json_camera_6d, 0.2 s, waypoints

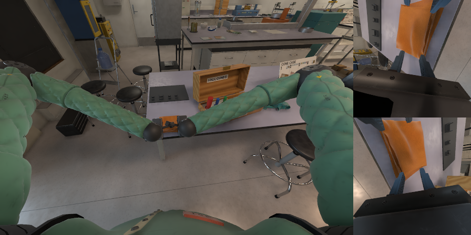R 14 45 743, -18 -1 98, -6 -100 -2, 40. L -96 59 730, 6 -2 100, 6 100 2, 40. Base. Head 0 46. Camera 623, 0 -69 -72
{"right": {"position": [0.014, 0.045, 0.743], "rotation": [-0.981, 0.064, -0.182, -0.062, -0.998, -0.021], "gripper": 0.040}, "left": {"position": [-0.096, 0.059, 0.730], "rotation": [0.996, -0.062, -0.058, 0.063, 0.998, 0.020], "gripper": 0.040}, "base": [0.000, 0.000, 0.000], "head": [-0.001, 0.798]}

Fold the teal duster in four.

{"right": {"position": [0.019, 0.037, 0.733], "rotation": [-0.984, 0.011, -0.179, -0.019, -0.999, 0.042], "gripper": 0.040}, "left": {"position": [-0.097, 0.056, 0.722], "rotation": [0.995, -0.077, -0.055, 0.076, 0.997, -0.025], "gripper": 0.040}, "base": [0.000, 0.000, 0.000], "head": [-0.002, 0.798]}
